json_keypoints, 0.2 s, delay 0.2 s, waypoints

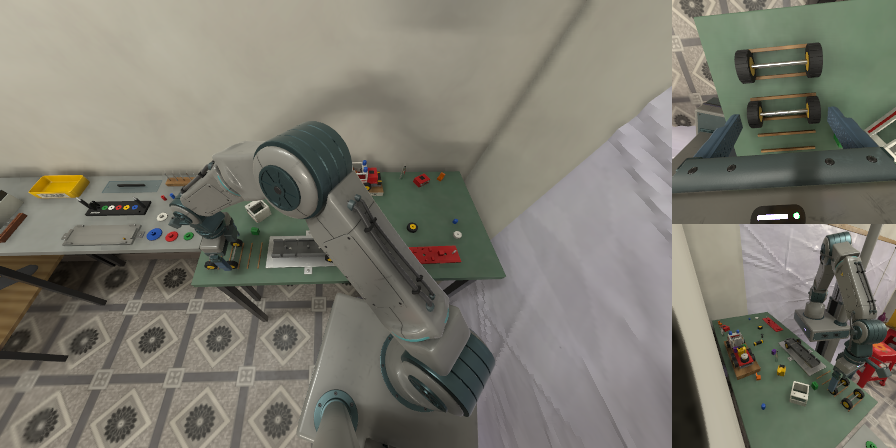R 206 570 44, 0 0 -100, 95 31 0, 104. Base. Camera -9 186 675, 52 14 -84, 28 -96 1
{"arm": {"points": [205.4, 569.8, 163.7, 146.7, 550.8, 43.5, 264.7, 589.2, 43.8]}, "base": [0.0, 0.0, 0.000]}

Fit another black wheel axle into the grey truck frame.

{"arm": {"points": [205.0, 570.0, 140.0, 165.4, 557.7, 19.8, 245.5, 583.5, 20.2]}, "base": [0.0, 0.0, 0.001]}
